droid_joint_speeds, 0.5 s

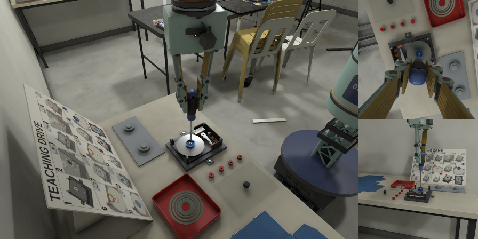R joints 12 45 83 0 52 100, 902 -180 991, 0 0 -100, 93 -37 0, 30. Torso joints 130. Base. Camera 1180 197 1360, -39 -62 -68, -84 55 -3

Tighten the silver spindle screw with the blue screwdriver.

[0.00, 0.01, -0.02, -0.02, 0.01, -1.52, 0.88, 0.000, 0.000, 0.000, 0.000]
